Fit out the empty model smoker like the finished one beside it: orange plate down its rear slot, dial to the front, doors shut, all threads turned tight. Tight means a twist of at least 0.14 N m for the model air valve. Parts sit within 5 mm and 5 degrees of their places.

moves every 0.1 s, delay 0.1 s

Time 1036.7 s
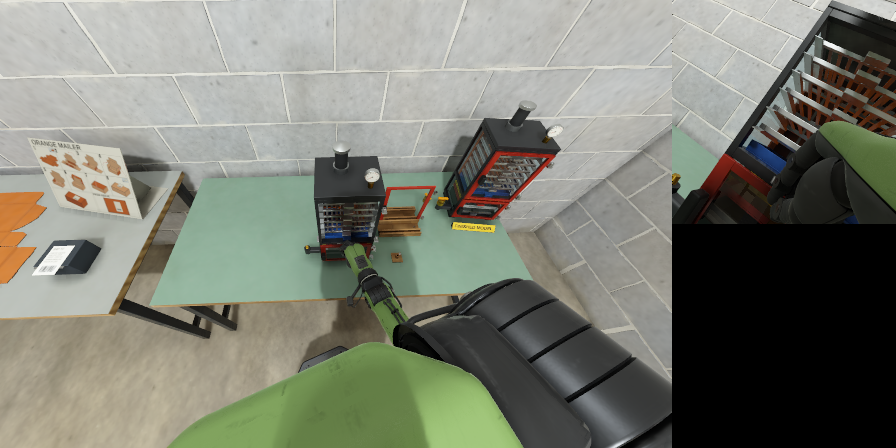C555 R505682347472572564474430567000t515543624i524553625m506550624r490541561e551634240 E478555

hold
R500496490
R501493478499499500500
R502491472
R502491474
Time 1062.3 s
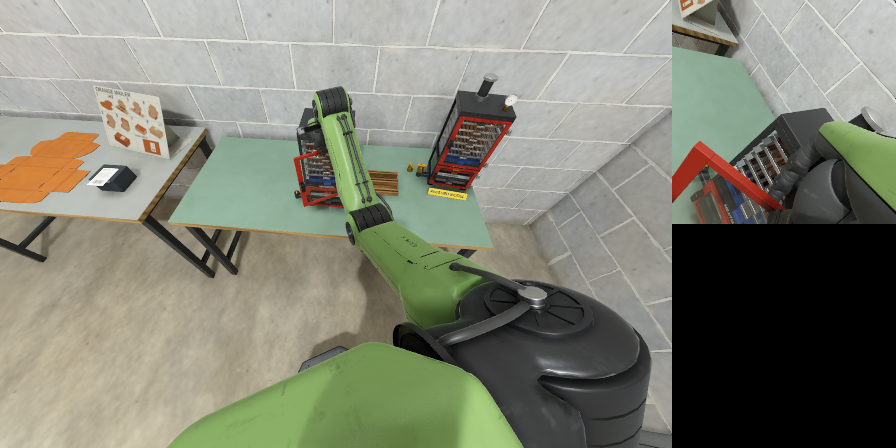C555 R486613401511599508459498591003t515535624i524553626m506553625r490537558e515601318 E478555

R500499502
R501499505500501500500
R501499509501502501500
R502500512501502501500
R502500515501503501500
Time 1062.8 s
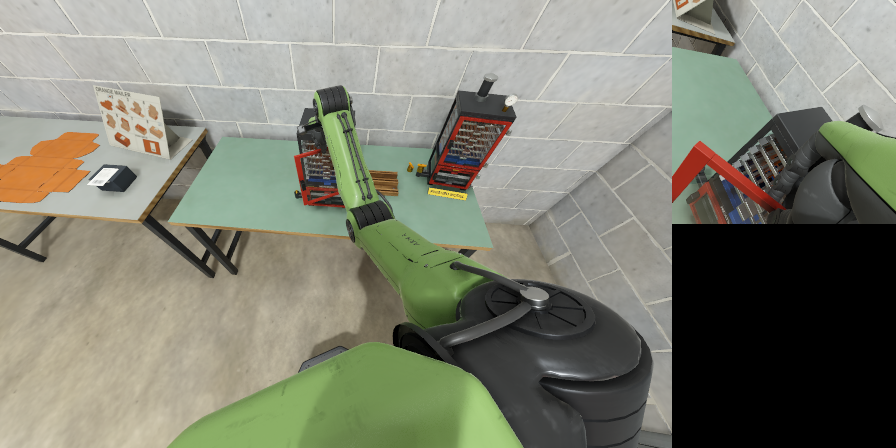C555 R486614404510599508460497592003t515535624i524553626m506553625r490537558e516600318 E478555

R503500516500503501500
R503500514500503501500
R503499512501502501500
R502499509
R502499506501501500500
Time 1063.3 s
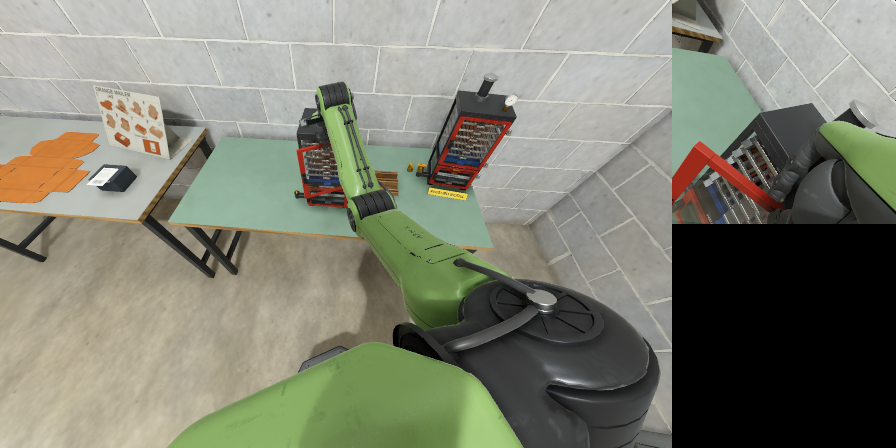C555 R487614411509599508464496593003t515535624i524553626m506553625r490537558e516595322 E478555

hold
hold
hold
hold
R500501500500501500500
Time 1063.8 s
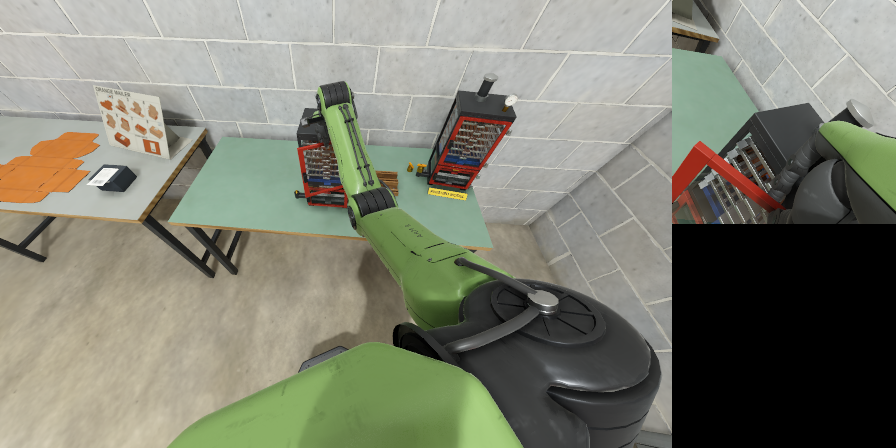C555 R488614412509599508465495594003t515535624i524553626m506553625r490537558e516594323 E478555

R500503500
R500505500
R500505500
R499505499
R499506499
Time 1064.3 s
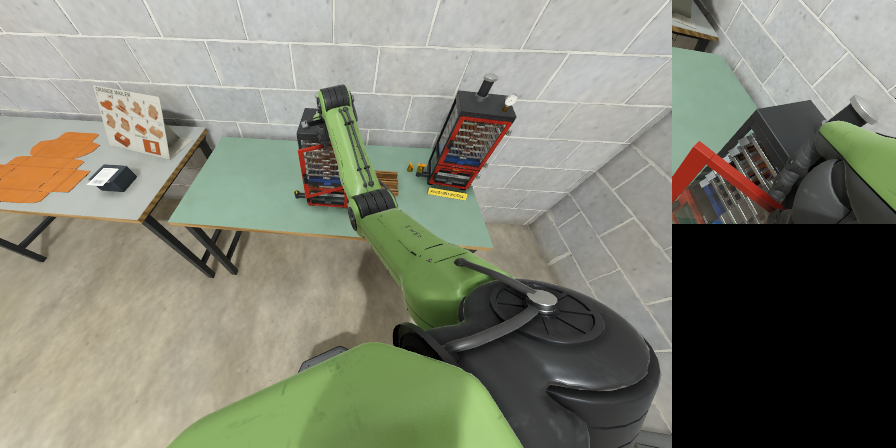C555 R488616413509599508465495594003t515535624i524553626m506553625r490537558e517595322 E478555

hold
R500501500
R500499499500501500500
hold
R500498499500500500500
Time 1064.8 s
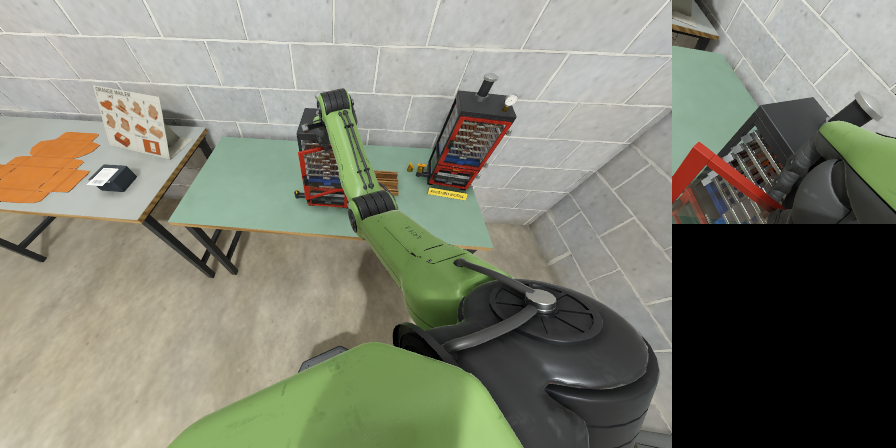C555 R488618412509599508466495594003t515535624i524553626m506553625r490537558e517596322 E478555

hold
hold
R499503500
R499507499
hold
R500502499
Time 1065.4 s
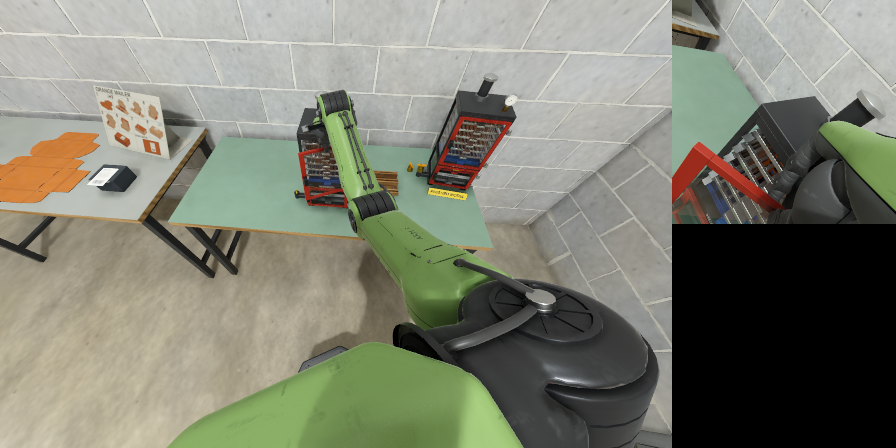C555 R488620412509599508466496594003t515535624i524553626m506553625r490537558e517596322 E478555

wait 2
Rt501513496i498493498m500494497
Rt500504499i499498499m500498499
Rt500499500i500501500m500501500
R500500500t500498500i500502500m500502500
Rt500497500i500503500m500503500
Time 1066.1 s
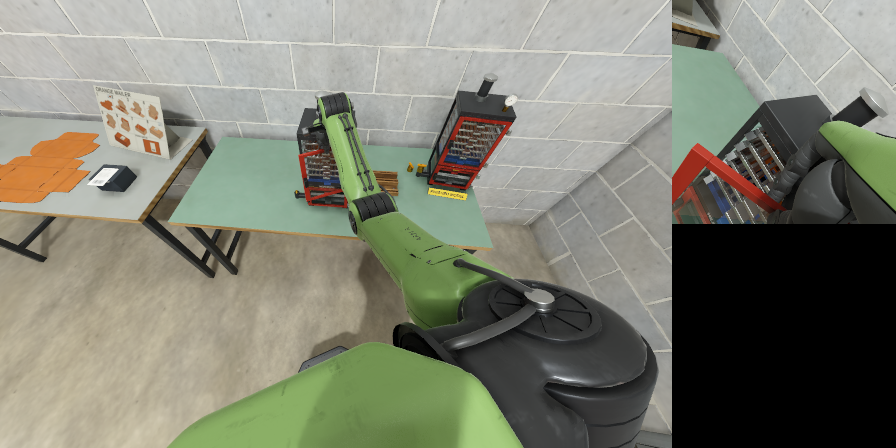C555 R488620412509599508466495594005t515534624i524554626m506554625r490537558e517597321 E478555

Rt500496500i500504500m500504500
Rt500492500i500512500m500511500r500501504
Rt500495500r500502506
Rt500498500i500507499r500502506
hold
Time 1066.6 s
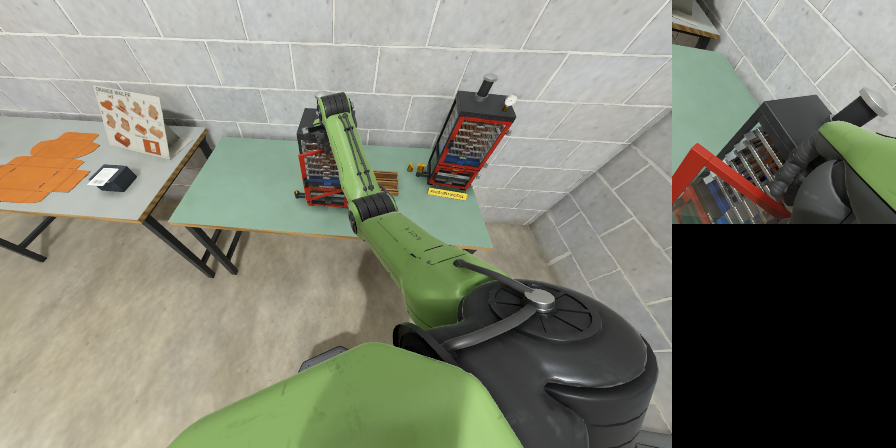C555 R488620412509599508466495594023t515527624i524565626m506565625r490538562e517597321 E478555

Rr500501502
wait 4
R499500500
hold
hold
hold
R500494500
R500487500
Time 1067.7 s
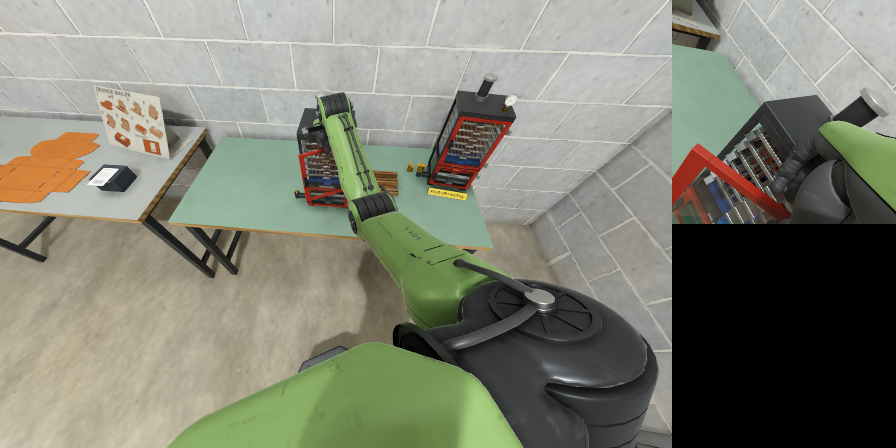C555 R488620412509599508466495594025t515527624i524567625m506567625r490540566e517596321 E478555

R500484500
R500486500
R500492500
hold
hold
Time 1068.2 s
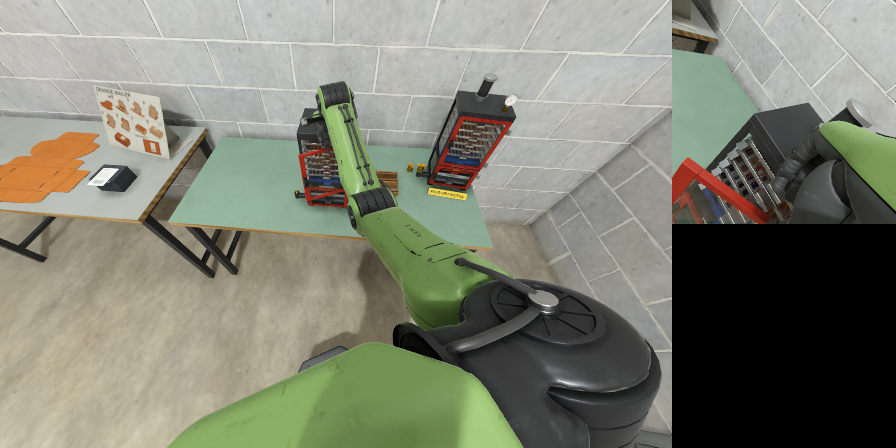C555 R488614413509599508466495594025t515527624i524567625m506567625r490540566e516594323 E478555

R500500500
R500500499t500504500i500497500m500496500
R500501498502501502500t500505500i500496500m500495500
R500503495505503504500i500496500m500495500
R501504491509504507500t500504500i500496500m500495500
R501504488511505509500t500504500i500496500m500495500
R501502484511505510500t500504500i500496500m500495500
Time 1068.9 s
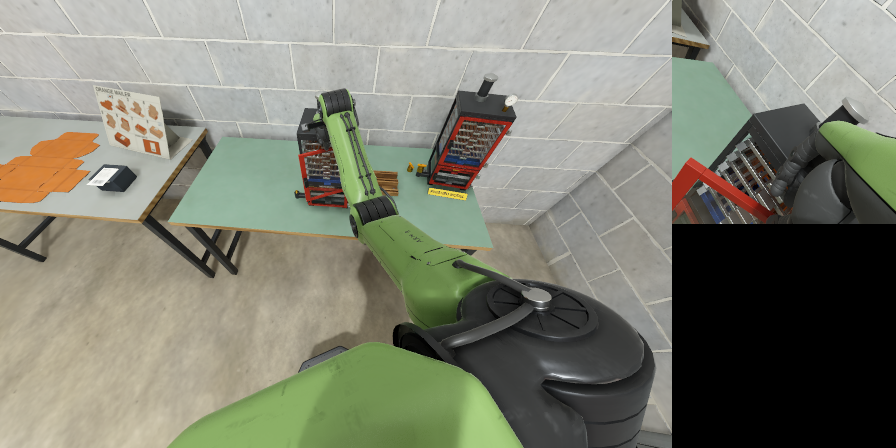C555 R488615411504599515469487594015t515532624i524562625m506561625r490540566e518600319 E478555

R501500482511504510500t500504500i500496500m500494500
R501500482511503509500t500504500i500496500m500494500
R501502484511502508500t500504500i500496500m500495500
R501505489511500506500t500504500i500495500
R501508494512499504500t500504500i500495500
